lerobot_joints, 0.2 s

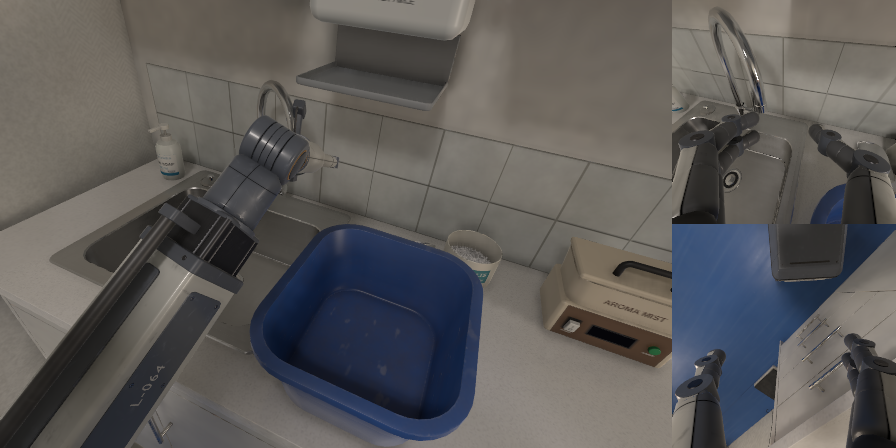R joints 0 113 5 0 -113 -90, 441 -170 960, 0 0 -100, 0 100 0, 126, tips 0 -75 146, 12 74 147, -12 74 147. L joints 34 124 31 -27 -66 112, 467 569 1185, 44 78 -44, 86 -50 -4, 54, tips 0 36 145, 12 -35 146, -12 -35 146. Torso joints 529. Camera 269 -6 1471, 35 73 -59, 92 -37 9
{"right_j1.pos": 0.1, "right_j2.pos": 113.0, "right_j3.pos": 4.5, "right_j4.pos": 0.0, "right_j5.pos": -113.0, "right_j6.pos": -90.1, "right_grip.pos": 100, "right_thumb_x.pos": 0.0, "right_thumb_y.pos": -74.9, "right_thumb_z.pos": 145.6, "right_index_x.pos": 11.5, "right_index_y.pos": 73.6, "right_index_z.pos": 146.7, "right_middle_x.pos": -11.5, "right_middle_y.pos": 73.6, "right_middle_z.pos": 146.7, "left_j1.pos": 33.9, "left_j2.pos": 124.3, "left_j3.pos": 31.1, "left_j4.pos": -26.5, "left_j5.pos": -65.5, "left_j6.pos": 111.8, "left_grip.pos": 43, "left_thumb_x.pos": 0.0, "left_thumb_y.pos": 36.3, "left_thumb_z.pos": 145.4, "left_index_x.pos": 11.5, "left_index_y.pos": -34.8, "left_index_z.pos": 146.4, "left_middle_x.pos": -11.5, "left_middle_y.pos": -34.8, "left_middle_z.pos": 146.4, "t1.pos": 529.5}

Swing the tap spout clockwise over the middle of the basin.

{"right_j1.pos": 0.1, "right_j2.pos": 113.0, "right_j3.pos": 4.5, "right_j4.pos": 0.0, "right_j5.pos": -113.0, "right_j6.pos": -90.1, "right_grip.pos": 100, "right_thumb_x.pos": 0.0, "right_thumb_y.pos": -74.9, "right_thumb_z.pos": 145.6, "right_index_x.pos": 11.5, "right_index_y.pos": 73.6, "right_index_z.pos": 146.8, "right_middle_x.pos": -11.5, "right_middle_y.pos": 73.6, "right_middle_z.pos": 146.8, "left_j1.pos": 37.1, "left_j2.pos": 121.8, "left_j3.pos": 27.1, "left_j4.pos": -29.6, "left_j5.pos": -60.9, "left_j6.pos": 116.5, "left_grip.pos": 43, "left_thumb_x.pos": 0.0, "left_thumb_y.pos": 36.2, "left_thumb_z.pos": 145.4, "left_index_x.pos": 11.5, "left_index_y.pos": -35.2, "left_index_z.pos": 146.5, "left_middle_x.pos": -11.5, "left_middle_y.pos": -35.2, "left_middle_z.pos": 146.5, "t1.pos": 529.5}
